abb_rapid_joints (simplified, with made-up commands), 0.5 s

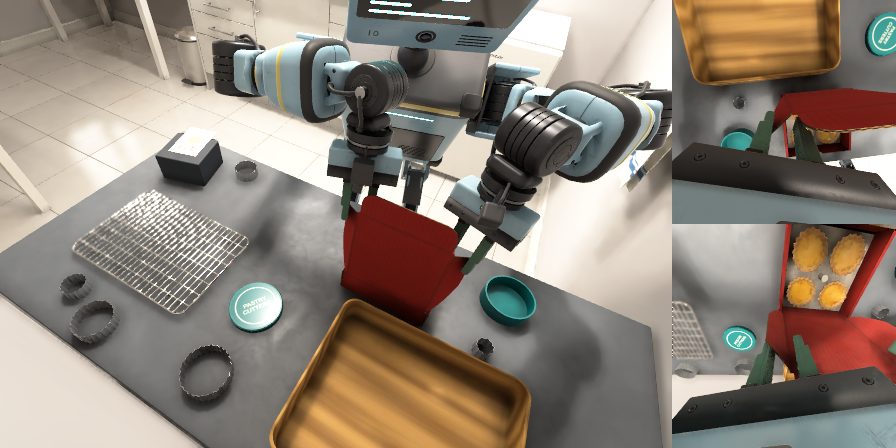R joints 149 15 -86 83 97 -95 65, 574 -35 199, 25 2 -97, -7 100 0, 27. L joints 156 28 -101 79 -70 84 16, 621 143 198, 20 -13 -97, -55 -83 -1, 28. Torso joints 247. Base. Camera 982 3 628, -65 -12 -75, -24 97 6
T_ROB_R: MoveAbsJ [148.8,15.3,-86.4,83.2,96.9,-95.4,64.7], v10, fine, tool0;
T_ROB_R: g_MoveTo 27.3;
T_ROB_L: MoveAbsJ [155.8,28.2,-101.5,79.1,-69.7,84.3,16.2], v10, fine, tool0;
T_ROB_L: g_MoveTo 27.7;
Set_torso [246.6];
Set_base [0.0,0.0,0.0];

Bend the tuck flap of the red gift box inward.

T_ROB_R: MoveAbsJ [148.6,20.0,-78.8,83.3,99.9,-94.1,30.4], v100, fine, tool0;
T_ROB_R: g_MoveTo 55.3;
T_ROB_L: MoveAbsJ [152.0,28.5,-90.9,69.2,-67.5,94.7,-5.7], v100, fine, tool0;
T_ROB_L: g_MoveTo 0.0;
Set_base [0.0,0.1,0.0];
